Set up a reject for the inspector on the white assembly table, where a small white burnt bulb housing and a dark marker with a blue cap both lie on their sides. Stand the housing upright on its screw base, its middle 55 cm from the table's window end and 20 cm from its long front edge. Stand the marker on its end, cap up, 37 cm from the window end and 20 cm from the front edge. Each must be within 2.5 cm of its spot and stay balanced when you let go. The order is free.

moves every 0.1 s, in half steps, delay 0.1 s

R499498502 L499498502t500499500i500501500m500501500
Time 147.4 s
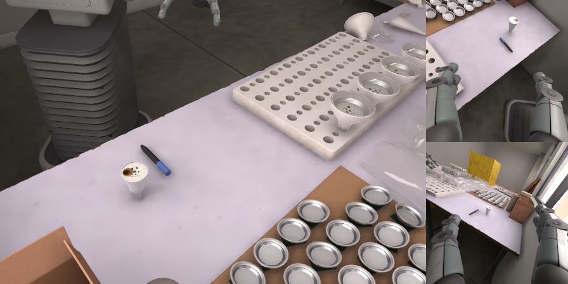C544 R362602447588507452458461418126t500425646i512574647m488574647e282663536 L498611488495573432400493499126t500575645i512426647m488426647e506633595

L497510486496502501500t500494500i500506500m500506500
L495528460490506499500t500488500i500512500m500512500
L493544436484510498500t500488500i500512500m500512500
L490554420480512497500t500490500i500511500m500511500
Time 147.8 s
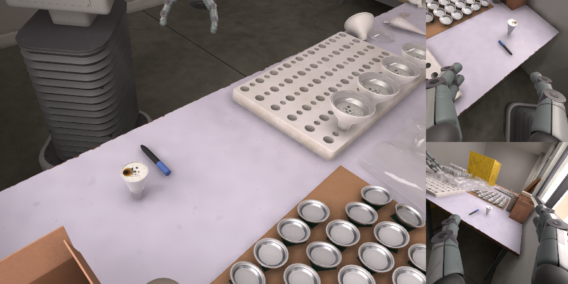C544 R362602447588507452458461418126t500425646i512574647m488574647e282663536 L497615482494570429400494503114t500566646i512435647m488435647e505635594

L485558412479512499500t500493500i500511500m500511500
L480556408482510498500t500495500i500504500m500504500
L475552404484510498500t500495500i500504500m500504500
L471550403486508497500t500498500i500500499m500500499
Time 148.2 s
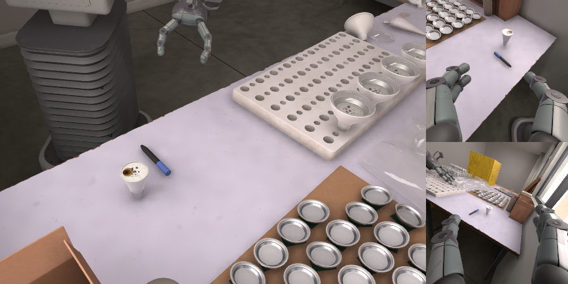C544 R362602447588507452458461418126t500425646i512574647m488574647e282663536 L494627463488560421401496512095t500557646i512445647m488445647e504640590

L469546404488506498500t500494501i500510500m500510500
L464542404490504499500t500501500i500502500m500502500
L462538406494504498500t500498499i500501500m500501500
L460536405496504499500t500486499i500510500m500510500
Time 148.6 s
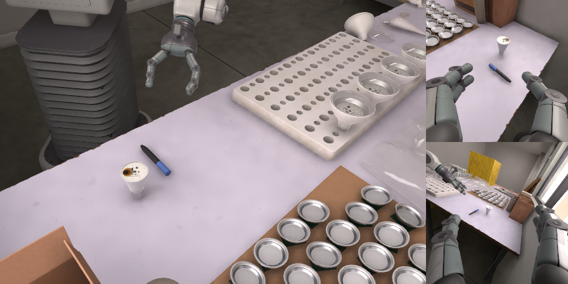C544 R362602447588507452458461418126t500425646i512574647m488574647e282663536 L487637442485554417401498516087t500554646i512450647m488450647e512641578

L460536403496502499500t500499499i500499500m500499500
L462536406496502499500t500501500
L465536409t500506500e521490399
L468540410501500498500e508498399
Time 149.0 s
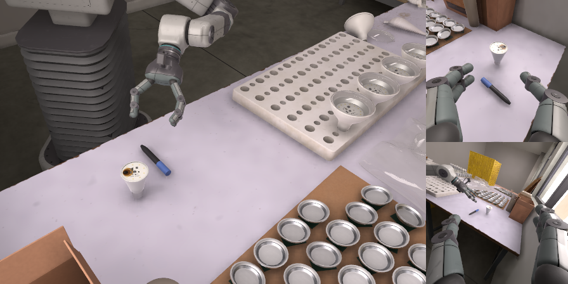C544 R362602447588507452458461418126t500425646i512574647m488574647e282663536 L478646421484553417402499519084t500551646i512450647m488450647e521638558

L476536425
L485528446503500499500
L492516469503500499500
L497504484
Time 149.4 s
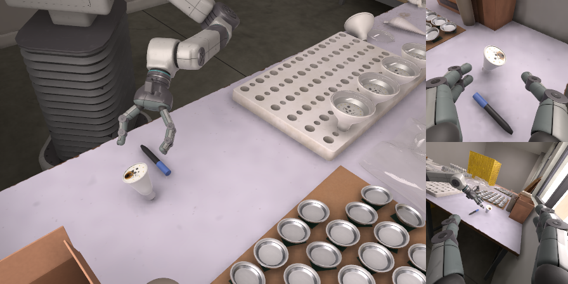C544 R362602447588507452458461418126t500425646i512574647m488574647e282663536 L474654407484554418402500519086t500552646i512449647m488449647e521638541

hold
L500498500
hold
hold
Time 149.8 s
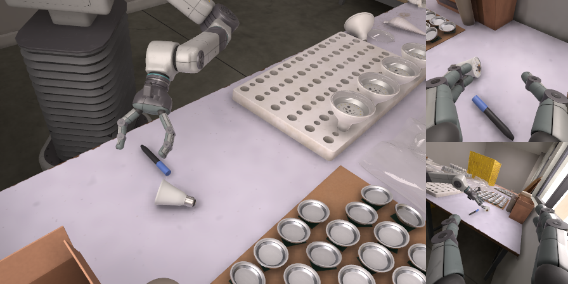C544 R362602447588507452458461418126t500425646i512574647m488574647e282663536 L474655405484555418402500519086t500552646i512449647m488449647e520638539

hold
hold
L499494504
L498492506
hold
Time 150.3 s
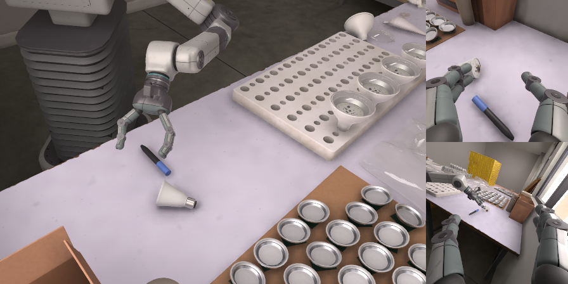C544 R362602447588507452458461418126t500425646i512574647m488574647e282663536 L474654405484555418402500519086t500552646i512449647m488449647e520638539

hold
hold
L500464500502498501500
L503430499505498504500
R497496503 L507422487513494511500
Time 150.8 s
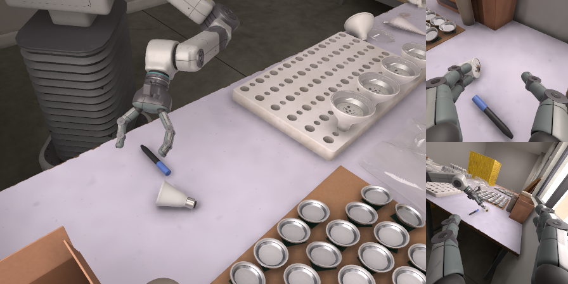C544 R362602447588507452458461418126t500425646i512574647m488574647e282663536 L474652405485555418402500518086t500552646i512449647m488449647e521638538

L512434479523490519500
L516454474528488523500e490490428
L518470473528488523500
L518478473528486523500
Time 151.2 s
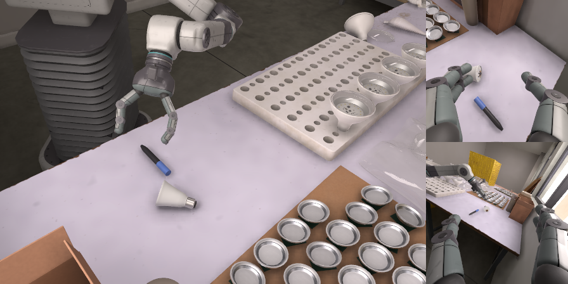C544 R362602447588507452458461418126t500425646i512574647m488574647e282663536 L476639401483564425402486511086t500552646i512449647m488449647e522633526

L518476473530486523500
L516476474528486523500
L516480474527484520500
L516486474527480518500
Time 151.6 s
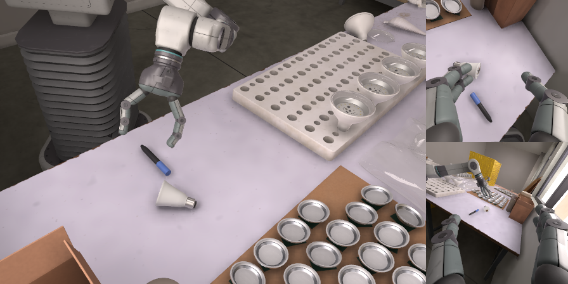C544 R362602447588507452458461418126t500425646i512574647m488574647e281663536 L480635395477576439405468496086t500552646i512449647m488449647e518631513

L515488476528478516500
L516492480527476514500
L515496482524472509500
L514502486522470504500
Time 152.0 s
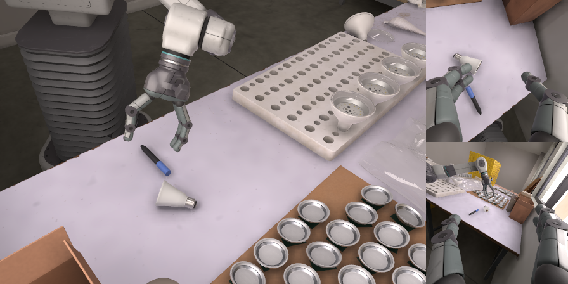C544 R362602447588507452458461418126t500425646i512574647m488574647e281663536 L484634390476584452412460474086t500552646i512449647m488449647e513627501

L513504488521468501500
L512510491520466497500
L509514493520466492500
L506516494519466490500e474492467
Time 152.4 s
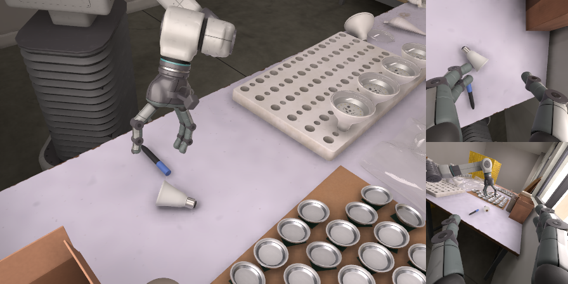C544 R362602447588507452458461418126t500425646i512574647m488574647e281663536 L487636387485591461422465448086t500552646i512449647m488449647e509623494

L507516498517466489500e474492472
L504518499515466486500e478486473
L507516498515466486500e486472474
L505522498515466486500e489466473
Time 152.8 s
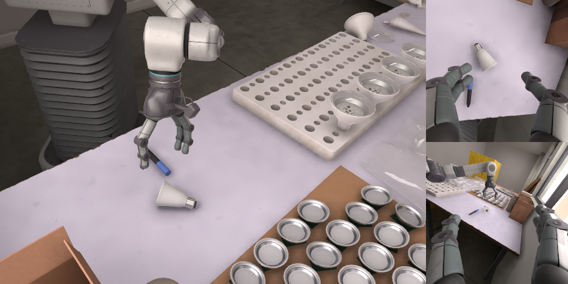C544 R362602447588507452458461418126t500425646i512574647m488574647e281663536 L489640386501596472435479427086t500552646i512449647m488449647e505620488

L507524498515466486500e484468473
L504530499512466485500e482474474
L502536501509466486500e483478477
L500542500505466485500e482482479
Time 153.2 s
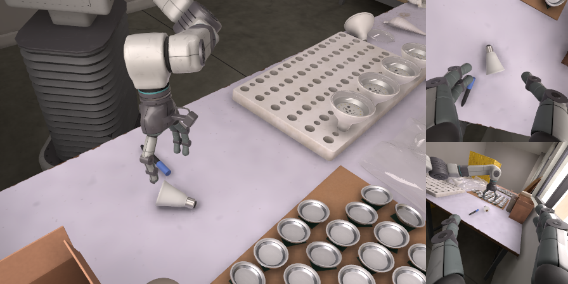C544 R362602447588507452458461418126t500425646i512574647m488574647e281663536 L491646385516597484455493411086t500552646i512449647m488449647e503614484

L500544500502468484500e480488480
L497534501501476485500e482494485
L497524503501484492500e484498486
L497514501499492496500e488500492
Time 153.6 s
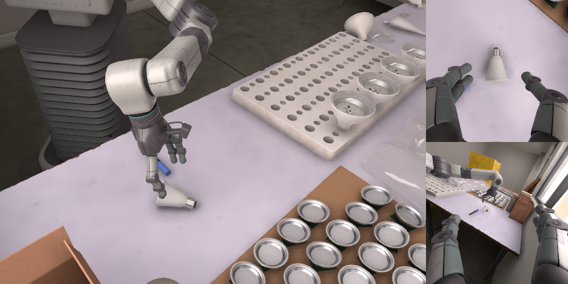C544 R362602447588507452458461418126t500425646i512574647m488574647e281663536 L492655385529595492475500403086t500552646i512449647m488449647e500611481

L499504502499496497500
hold
hold
R499498502
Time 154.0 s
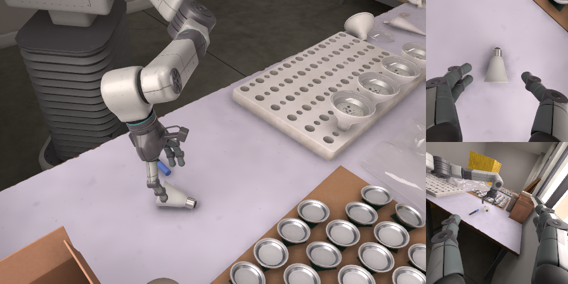C544 R362602447588507452458461418126t500425646i512574647m488574647e281663536 L491658385532595493480500402086t500552646i512449647m488449647e499611480

hold
L497500501t500495500i500502500m500502500
L492520504t500493500i500505500m500505500
L489542507t500494500
L492554504t500498500i500505500m500505500
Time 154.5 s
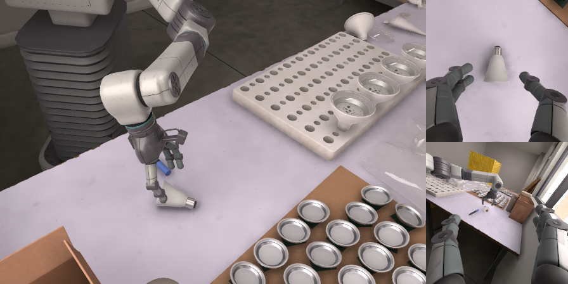C544 R362602447588507452458461418126t500425646i512574647m488574647e282663536 L491661386532595494480500402079t500548646i512451647m488451647e499612480

L499552502i500505500m500505500
L506540502t500499500
L508528503
L504512501t500501500i500501500m500501500
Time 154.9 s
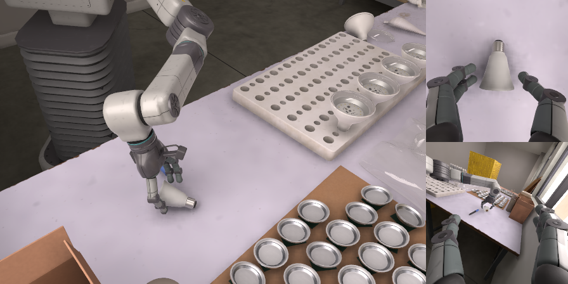C544 R362602447588507452458461418126t500425646i512574647m488574647e282663536 L491672386532595494480500402073t500546646i512456647m488456647e498616481

Lt500496500i500505500m500505500
Lt500499500i500501500m500501500
L499496502t500497500i500503500m500503500
Li500502500m500502500
Lt500495500i500505500m500505500
Li500505500m500505500
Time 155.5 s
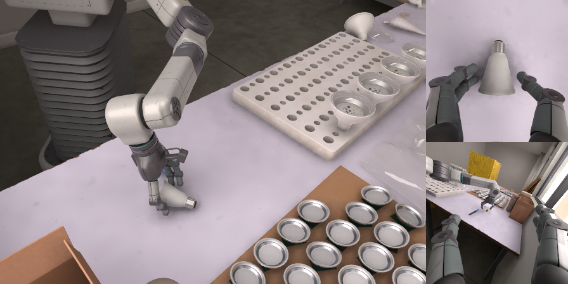C544 R362602447588507452458461418126t500425646i512574647m488574647e281663536 L491673385532595494479500402067t500544646i512460647m488460647e498617481

Lt500495500i500505500m500505500
Lt500495500i500505500m500505500
Lt500495500i500505500m500505500
Lt500495500i500505500m500505500
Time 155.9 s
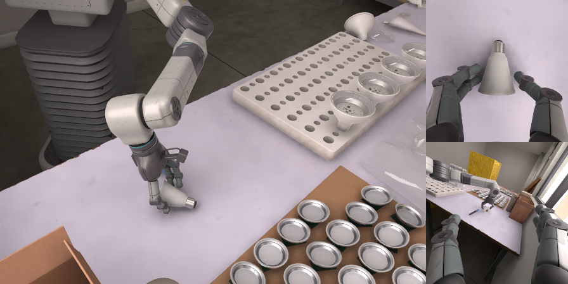C544 R362602447588507452458461418126t500425646i512574647m488574647e281663536 L491673385532595493479500402056t500538646i512465647m488465647e498617481

Lt500495500i500505500m500505500
Lt500494500i500505500m500505500
Lt500499500i500505500m500501500
Li500506500
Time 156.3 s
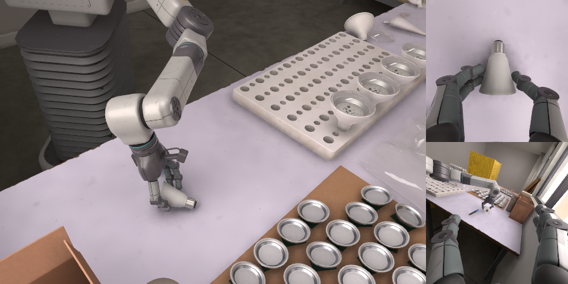C544 R362602447588507452458461418126t500425646i512574647m488574647e281663536 L491673385532595493479500402046t500533646i512471647m488469647e498617481

Li500506500
Li500502500
Lt500494499i500502499m500504499
Lt500489497i500505498m500507498
Lt500486497i500508498m500509498
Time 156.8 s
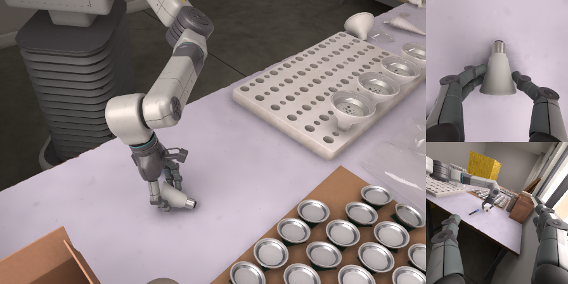C544 R362602447588507452458461418126t500425646i512574647m488574647e281663536 L491673385532595493479500402045t500534646i512475647m488469647e498617481

Lt500488497i500508498m500509498
Li500509498
Lm500510498
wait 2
L499464502499494508500
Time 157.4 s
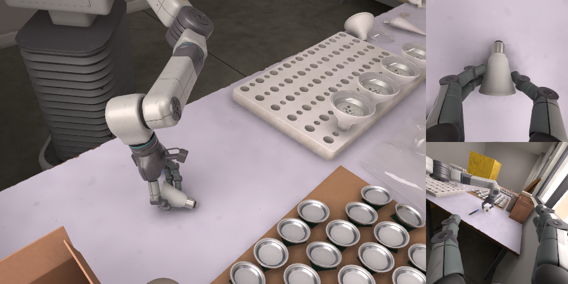C544 R362602447588507452458461418126t500425646i512574647m488574647e281663536 L491673385532595493479500402042t500532645i512475647m488470647e498617481

L501428503499488515500
L503402503498482523500
L504402508499478527500
L507420511496474528500
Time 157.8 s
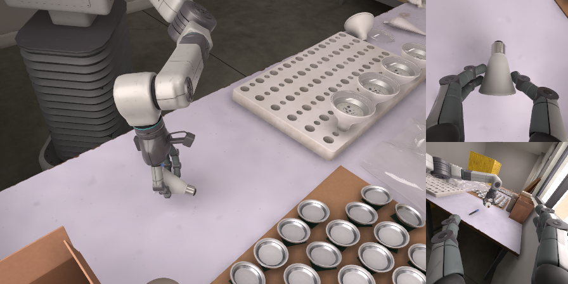C544 R362602447588507452458461418126t500425646i512574647m488574647e282663536 L491659386520598495489497401042t500532645i512475647m488470647e499613481

L507446515496474528500
L510468519496474528500
L512476521494472528500
L509482522495472526500
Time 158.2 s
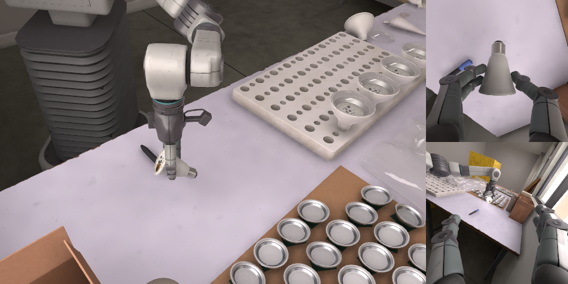C544 R362602447588507452458461418126t500425646i512574647m488574647e281663536 L493649388500600494510494401042t500532645i512475647m488470647e503610483

L509482522494472528500
L510484520494474528500
L510484520494474528500e517522525
L509484522494472528500
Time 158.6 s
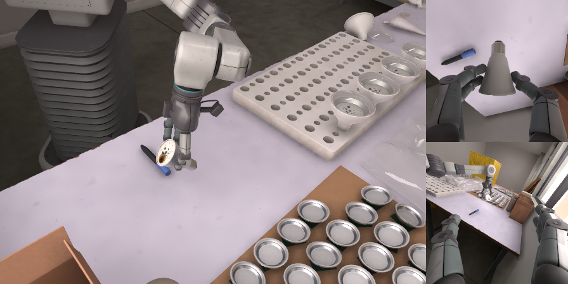C544 R362602447588507452458461418126t500425646i512574647m488574647e282663536 L495645392482598488531494405042t500532645i512475647m488470647e509613489

L508486526492472527500
L511486529491474526500
L510490531491474526500
L511496536490474528500
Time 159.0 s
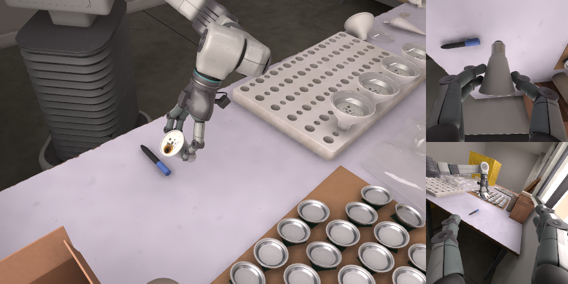C544 R362602447588507452458461418126t500425646i512574647m488574647e281663536 L497643397467592478550497413042t500532645i512475647m488470647e515618498

L510498538488474528500
L512502543487474525500
L511504546486476522500e525526585
L508510550484478520500e510542584
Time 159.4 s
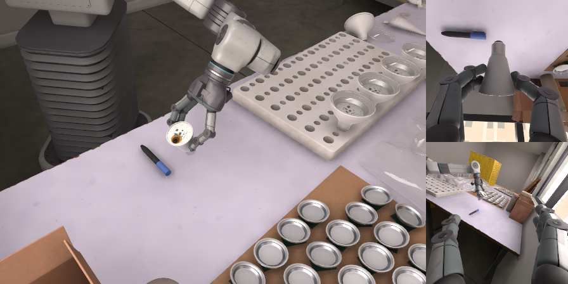C544 R362602447588507452458461418126t500425646i512574647m488574647e281663536 L499643405456582462566501425042t500532645i512475647m488470647e523622514

L508514550483478517500e494560583
L511520553481478517500e482568587
L515524560479476518500e474570597
L514536562479478518500e464568602
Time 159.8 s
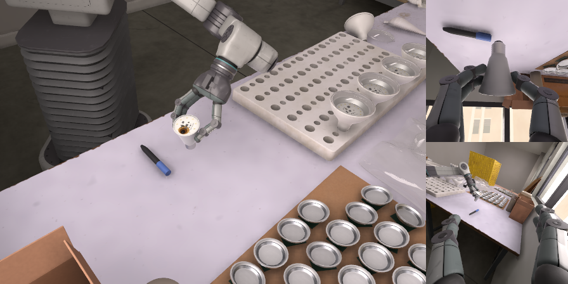C544 R362602447588507452458461418126t500425646i512574647m488574647e282663536 L501647415454569444577501437042t500532645i512475647m488470647e523634534

L512554555478480515500e447572596
L509562541479484512500
L503560522485490505500
L499544508493496502500
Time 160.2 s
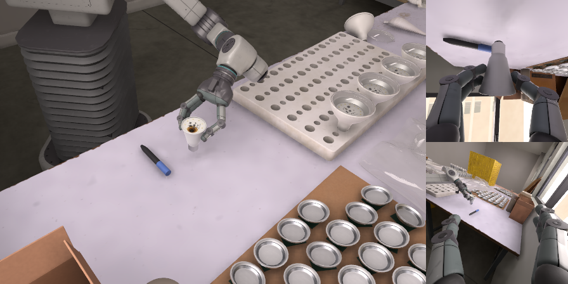C544 R362602448588507452458461418126t500425646i512574647m488574647e282663536 L504658425456555429585501448042t500532645i512475647m488470647e512648554

L497520501
hold
hold
hold
L499496502
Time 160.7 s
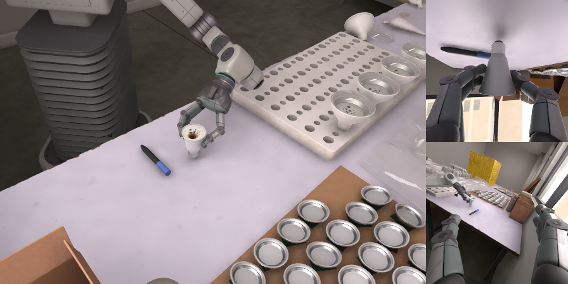C544 R362602447588507452458461418126t500425646i512574647m488574647e282663536 L504663425457553427586500449042t500532645i512475647m488470647e509652557

hold
L499498502498500499500
hold
L499500504498500499500
L499500504497500497500
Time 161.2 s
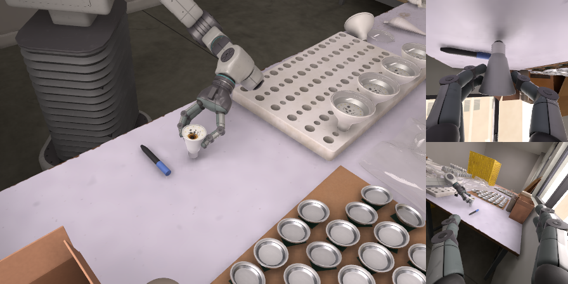C544 R362602447588507452458461418126t500425646i512574647m488574647e282663536 L504663425457553427586499449042t500532645i512475647m488470647e508652557

hold
L497498501
L497500501
L499500502
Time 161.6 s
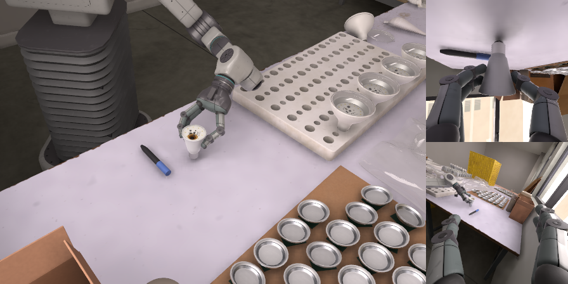C544 R362602447588507452458461418126t500425646i512574647m488574647e282663536 L504664425457552426586498449042t500532645i512475647m488470647e508652557

L499500502
L499500502
L497500501
L497496501
hold
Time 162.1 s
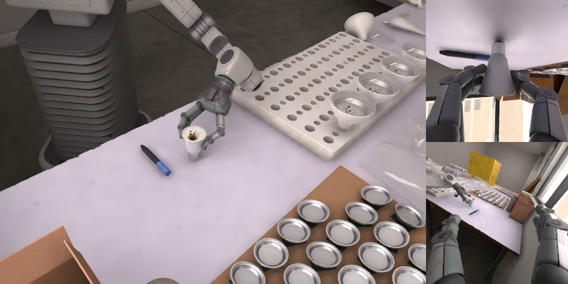C544 R362602447588507452458461418126t500425646i512574647m488574647e282663536 L504665425457552426586498449042t500532645i512475647m488470647e507653557

L499496502
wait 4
L499498502
hold
hold
L497498501t500494499i500505499m500505499
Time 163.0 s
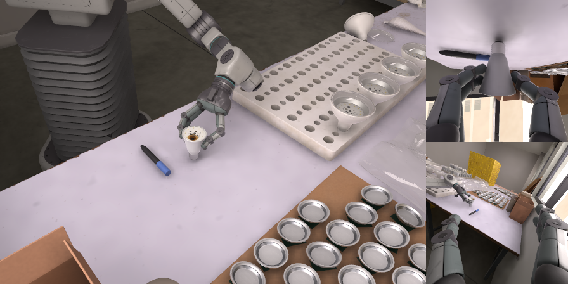C544 R362602447588507452458461418126t500425646i512574647m488574647e282663536 L504664425457552426586498449042t500532645i512475647m488470647e508653557

Lt500500501i500501500m500501500
Lt500501500i500499500m500499500
Lt500501500i500498500m500498500
Lt500502499i500497500m500497500
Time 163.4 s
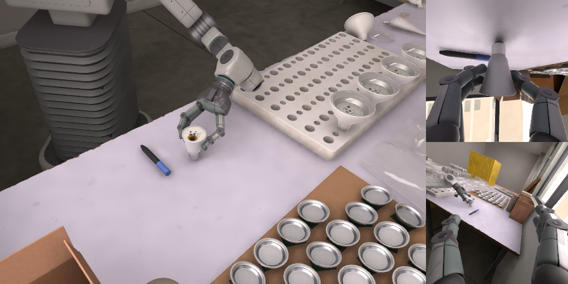C544 R362602447588507452458461418126t500425646i512574647m488574647e282663536 L504665425457552426586498449045t500534646i512474647m488469647e508653557

Lt500502500i500497500m500497500
Lt500508500i500488500m500492500
Lt500510500i500485500m500490500
Lt500507500
hold
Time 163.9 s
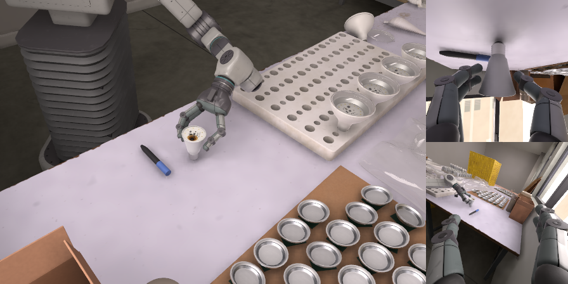C544 R362602447588507452458461418126t500425646i512574647m488574647e282663536 L504665425457552426586498449060t500540646i512464647m488462647e508653557

Lt500501500
hold
hold
hold
L512478526t500494500i500505500m500506500
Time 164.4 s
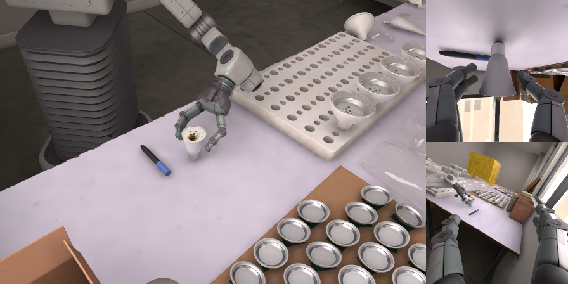C544 R362602447588507452458461418126t500425646i512574647m488574647e282663536 L504665425457552426586498449069t500544646i512458647m488458647e508653557

L527460550500502500500t500489500i500511500m500511500
L529446561500510494500t500488500i500512500m500512500
L522442552500518487500t500488500i500512500m500512500
L504450525500526483500t500497500i500502500m500502500
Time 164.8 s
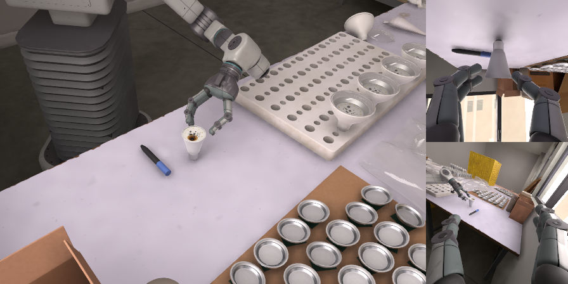C544 R362602448588507452458461418126t500425646i512574647m488574647e282663536 L509657434456554428583495445048t500533646i512467647m488468647e509650563

L486468497500532481500t500493499i500505499m500505499
L478476484501534479500t500499500i500501500m500501500
L477478481502532477500t500495499i500504499m500504499
L475478480502532477500t500499500i500502500m500501500
